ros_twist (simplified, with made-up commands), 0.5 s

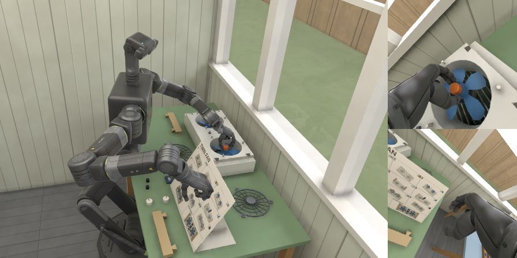R 291 -549 1148, 0 0 -100, 97 25 0, 47, tips 15 16 124, 24 77 126, 6 77 125, -10 40 66, -22 39 59. L 483 124 898, 0 0 -100, -96 -28 0, 37, tips 15 -21 124, 24 -73 126, 6 -73 125, -10 -40 66, -21 -39 59. Base. Camera 228 -1436 2006, 4 84 -54, 100 0 6

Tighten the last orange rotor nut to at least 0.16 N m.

right_twist: {linear: {x: 0.000, y: 0.000, z: 0.000}, angular: {x: 0.00, y: 0.00, z: 0.00}}
right_gripper: {position: 0.047}
right_thumb: {thumb_x: 0.000, thumb_y: 0.000, thumb_z: 0.000}
right_index: {index_x: 0.000, index_y: 0.000, index_z: 0.000}
right_middle: {middle_x: 0.000, middle_y: 0.000, middle_z: 0.000}
right_ring: {ring_x: 0.000, ring_y: 0.000, ring_z: 0.000}
right_little: {little_x: 0.000, little_y: 0.000, little_z: 0.000}
left_twist: {linear: {x: 0.001, y: 0.000, z: -0.001}, angular: {x: 0.00, y: 0.00, z: 0.02}}
left_gripper: {position: 0.025}
left_thumb: {thumb_x: 0.000, thumb_y: -0.010, thumb_z: 0.000}
left_index: {index_x: 0.000, index_y: 0.017, index_z: 0.000}
left_middle: {middle_x: 0.000, middle_y: 0.013, middle_z: 0.000}
left_ring: {ring_x: 0.000, ring_y: 0.000, ring_z: 0.000}
left_little: {little_x: 0.000, little_y: 0.000, little_z: 0.000}
cmd_vel: {linear: {x: 0.000, y: 0.000}, angular: {z: 0.000}}
